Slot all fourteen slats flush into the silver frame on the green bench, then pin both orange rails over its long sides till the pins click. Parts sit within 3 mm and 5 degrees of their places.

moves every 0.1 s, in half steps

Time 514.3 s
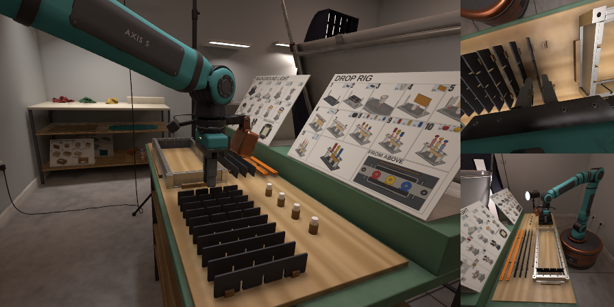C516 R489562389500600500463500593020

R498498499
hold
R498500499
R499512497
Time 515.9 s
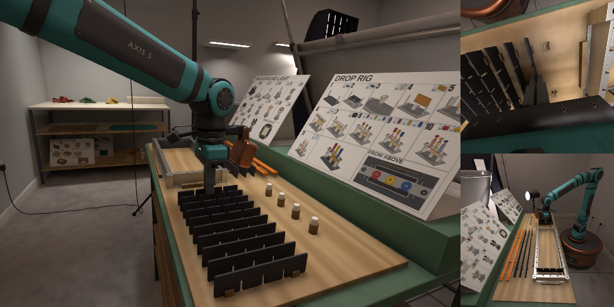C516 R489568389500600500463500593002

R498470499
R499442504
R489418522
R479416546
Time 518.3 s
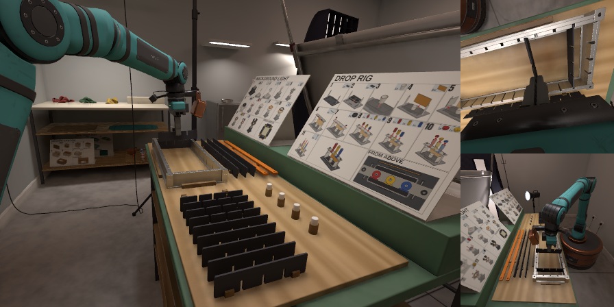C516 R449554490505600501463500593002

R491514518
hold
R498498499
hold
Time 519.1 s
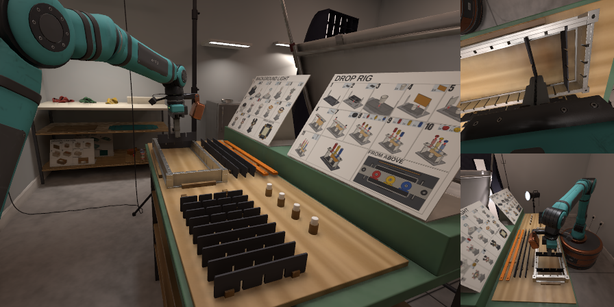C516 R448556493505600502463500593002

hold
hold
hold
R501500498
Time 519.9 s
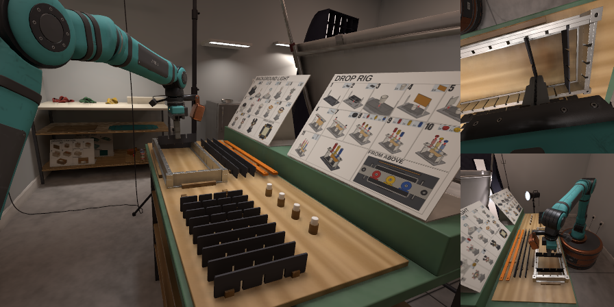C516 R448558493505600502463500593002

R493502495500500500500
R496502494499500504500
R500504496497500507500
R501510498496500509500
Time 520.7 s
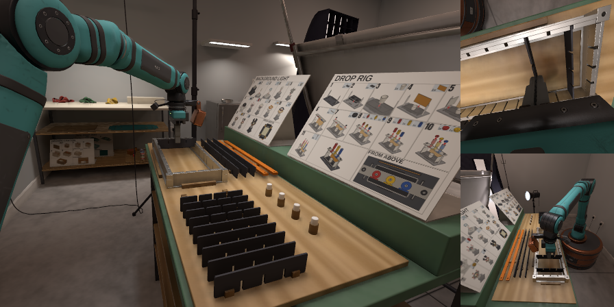C516 R448562493501600500463500593002

R499524497
R499522497
R501516498
R501508498
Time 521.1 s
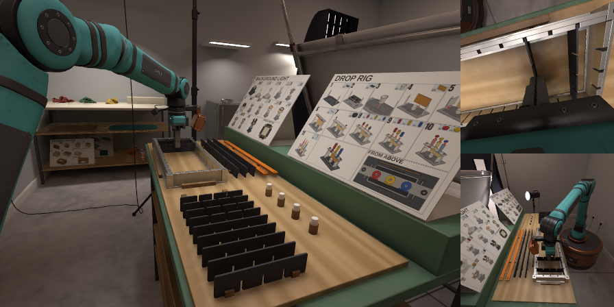C516 R448567493501600500463500593002

hold
R499500497
R499500497500500500500
hold
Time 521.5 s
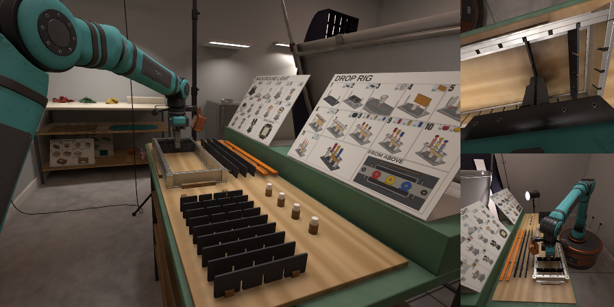C516 R448567493500600500463500593002

R499500497500500500518
hold
hold
hold
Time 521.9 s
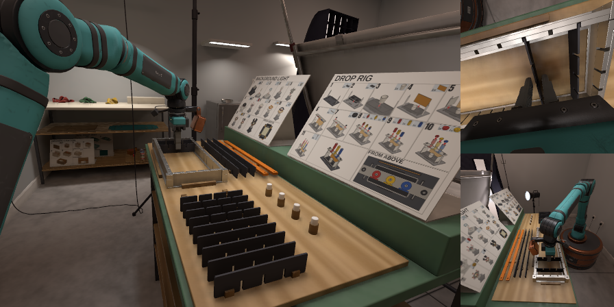C516 R448568493500600500463500593020

hold
hold
hold
R501470496
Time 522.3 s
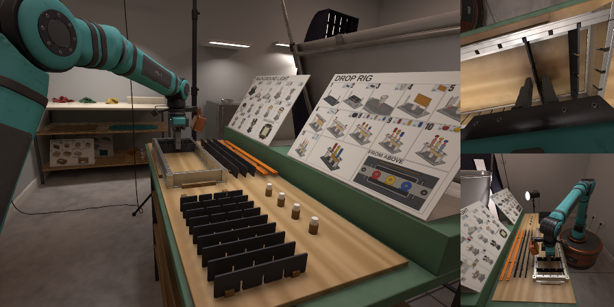C516 R448568493500600500463500593020

R504444489
R516432455
R530444417
R542466390
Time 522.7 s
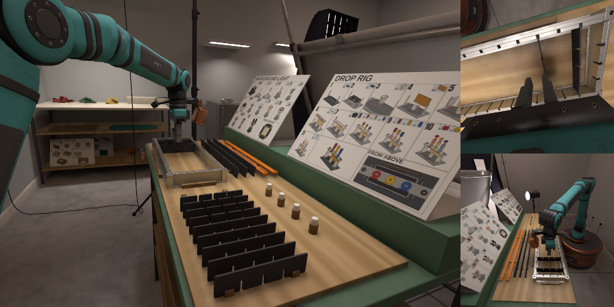C516 R451558486500600500463500593020

R545482380
R546494378
R549498377
R549498377
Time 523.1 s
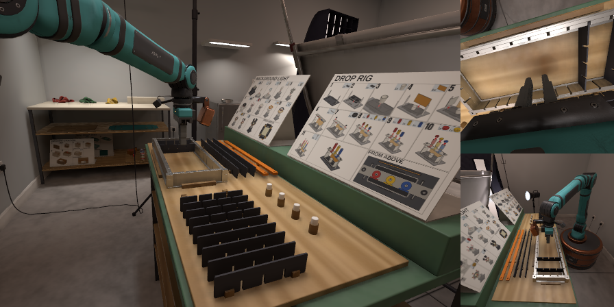C516 R459556464500600501463500593020

R547496376
R547496376
R547496377
R549498377
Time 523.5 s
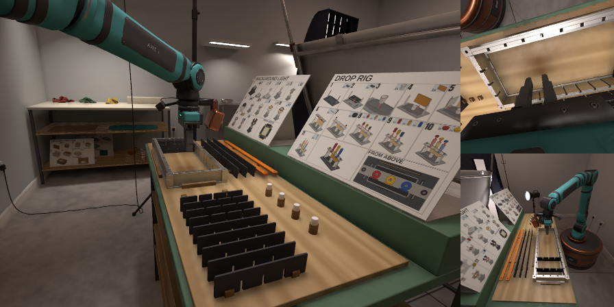C516 R468557442500600501463499593020

R547496376
R547496376
R547496376
R548498379
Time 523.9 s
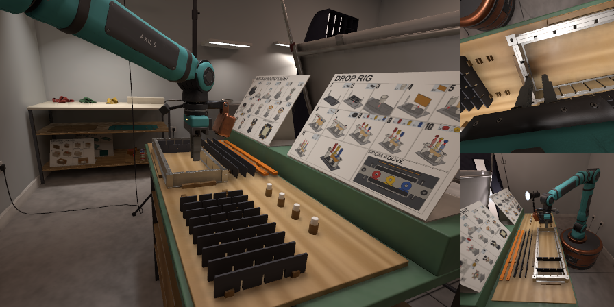C516 R477556419500600501463499593020

R548498379
R548498379
R546502378
R543508386
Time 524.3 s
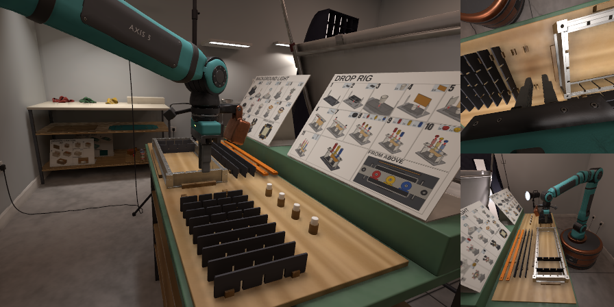C516 R486557397500600501463499593020

R537514401
R529522427
R518524453
R509518478
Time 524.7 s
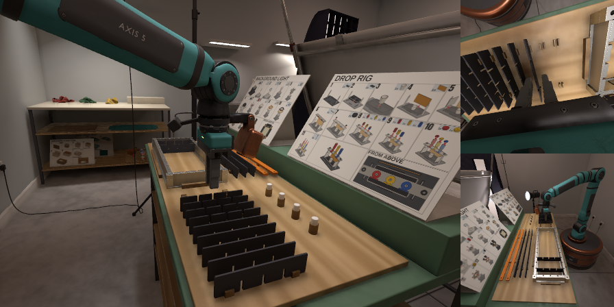C516 R491561383500600501463499593020

hold
hold
hold
hold
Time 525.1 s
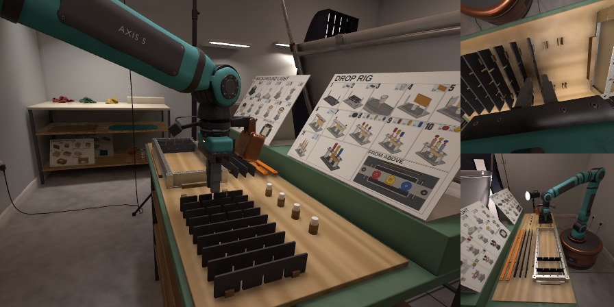C516 R492562382500600500463500593020

hold
hold
R497498501
hold
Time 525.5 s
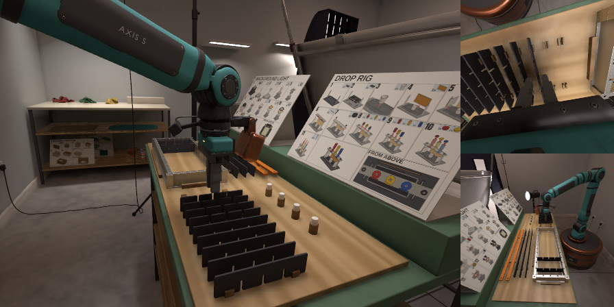C516 R492562382500600500463500593020

hold
hold
R501512498
R501526498
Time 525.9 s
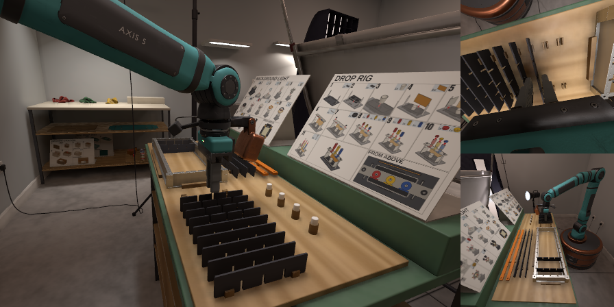C516 R492562382500600500463500593020

R501532498
R500528500
R498516499
hold
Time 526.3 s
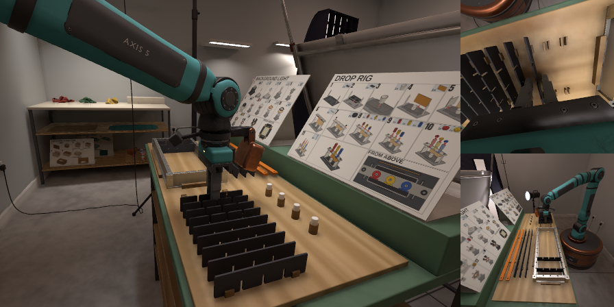C516 R492568382500600500463500593020

hold
R499498497500500500480
hold
hold
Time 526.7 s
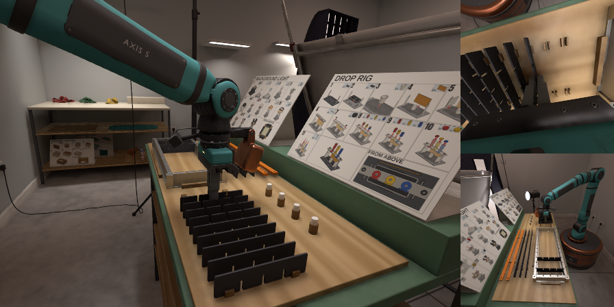C516 R492568382500600500463500593002

hold
hold
hold
R500470500
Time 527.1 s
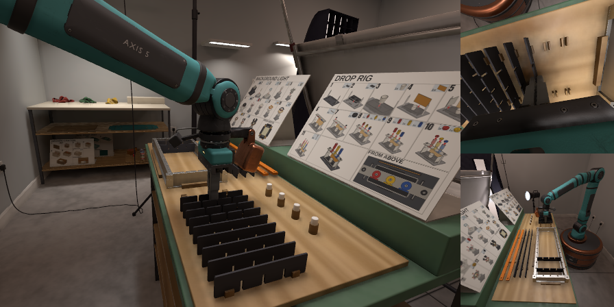C516 R492568382500600500463500593002

R499442504
R489418522
R479414548
R467434579
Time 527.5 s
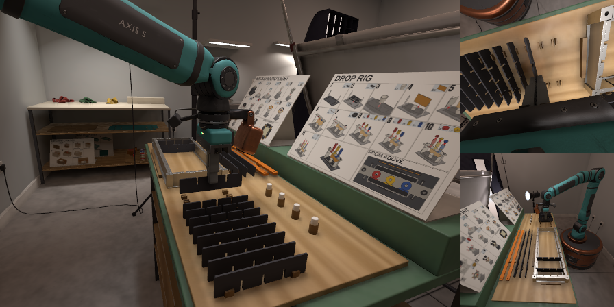C516 R490556386501600500463500593002

R460462602501500498500
R453484615
R451494618
R451498618503500499500
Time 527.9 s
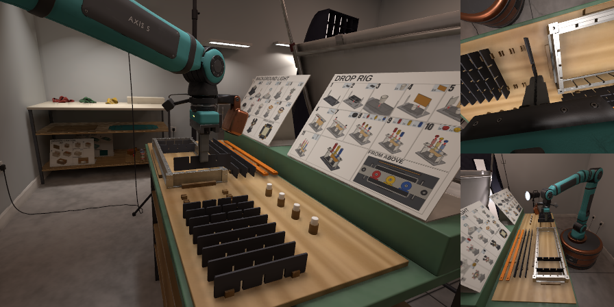C516 R483551406502600500463501593002

R451500618
R451500618503500499500
R453498619
R453498619503500499500
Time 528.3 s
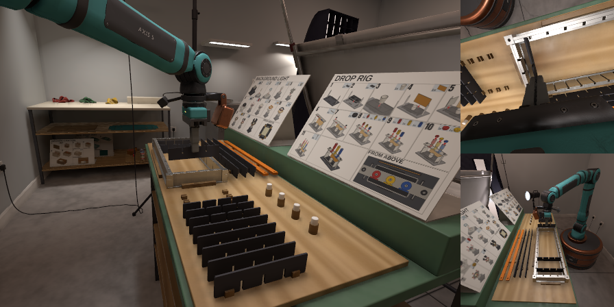C516 R474551428503600500463501593002

R451498618
R452498616503500499500
R452498616503500499500
R452500616
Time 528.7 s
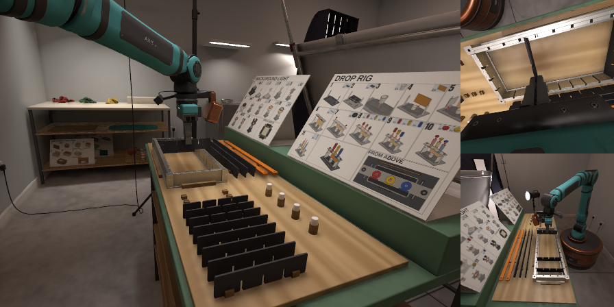C516 R465551450504600501463500593002

R452502615503500499500
R455506607
R461510594503500499500
R471516568
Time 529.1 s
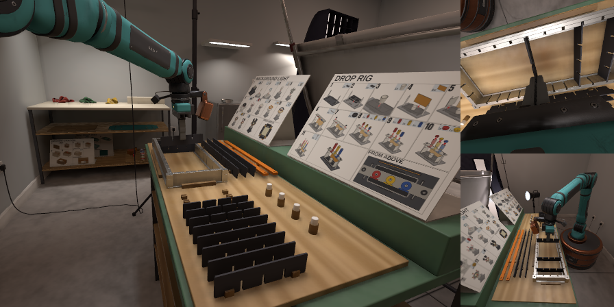C516 R457553470505600502463500593002

R483520543
R493514519
hold
R499498497
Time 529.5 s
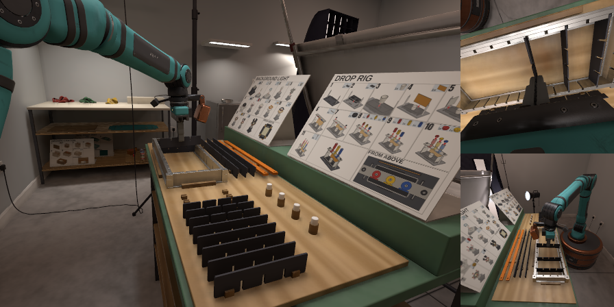C516 R455556476505600502463500593002

hold
hold
hold
hold
